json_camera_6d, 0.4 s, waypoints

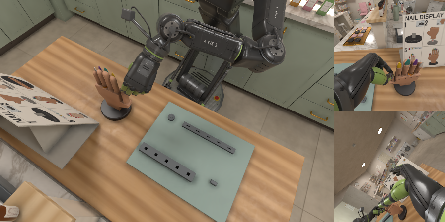R -353 -497 614, 45 69 -57, -89 36 -27, 96, tips 15 -12 123, 21 106 124, 4 106 125, -13 107 122, -28 104 102. L -131 -71 582, -51 30 81, 25 -85 47, 0, tips 15 -42 123, 17 -52 125, 7 -44 63, -10 -41 57, -21 -41 51. Base. Camera 643, 1 -48 -87
{"right": {"position": [-0.353, -0.497, 0.614], "rotation": [-0.019, -0.633, -0.774, -0.893, 0.360, -0.272], "gripper": 0.096, "thumb": [0.015, -0.012, 0.123], "index": [0.021, 0.106, 0.124], "middle": [0.004, 0.106, 0.125], "ring": [-0.013, 0.107, 0.122], "little": [-0.028, 0.104, 0.102]}, "left": {"position": [-0.131, -0.071, 0.582], "rotation": [-0.822, -0.441, -0.360, 0.250, -0.847, 0.469], "gripper": 0.000, "thumb": [0.015, -0.042, 0.123], "index": [0.017, -0.052, 0.125], "middle": [0.007, -0.044, 0.063], "ring": [-0.010, -0.041, 0.057], "little": [-0.021, -0.041, 0.051]}, "base": [0.000, 0.000, 0.000]}

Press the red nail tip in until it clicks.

{"right": {"position": [-0.353, -0.497, 0.614], "rotation": [-0.018, -0.632, -0.775, -0.892, 0.360, -0.272], "gripper": 0.096, "thumb": [0.015, -0.012, 0.123], "index": [0.021, 0.106, 0.124], "middle": [0.004, 0.106, 0.125], "ring": [-0.013, 0.107, 0.122], "little": [-0.028, 0.104, 0.102]}, "left": {"position": [-0.131, -0.068, 0.592], "rotation": [-0.829, -0.434, -0.352, 0.257, -0.855, 0.449], "gripper": 0.000, "thumb": [0.019, -0.069, 0.109], "index": [0.022, -0.025, 0.110], "middle": [0.007, -0.045, 0.063], "ring": [-0.010, -0.043, 0.056], "little": [-0.021, -0.041, 0.051]}, "base": [0.000, 0.000, 0.000]}
